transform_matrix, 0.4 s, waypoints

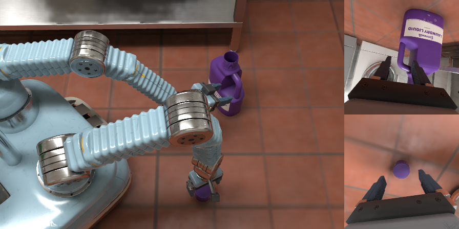R 367 -411 89, -1 1 -100, -95 31 1, 88. L 627 -250 200, 85 -17 -51, 20 98 0, 55. Camera 5 -682 1341, 33 38 -86, 72 -70 -3
right matrix: -0.312 -0.950 -0.006 0.367 -0.950 0.312 0.005 -0.411 -0.003 0.007 -1.000 0.089; gripper: 0.088
left matrix: -0.497 0.195 0.846 0.627 0.097 0.981 -0.170 -0.250 -0.863 -0.003 -0.506 0.200; gripper: 0.055

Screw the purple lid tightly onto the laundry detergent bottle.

right matrix: -0.259 -0.966 -0.002 0.368 -0.966 0.259 0.002 -0.410 -0.001 0.003 -1.000 0.079
left matrix: -0.445 0.210 0.871 0.635 0.093 0.978 -0.188 -0.252 -0.891 -0.002 -0.455 0.195
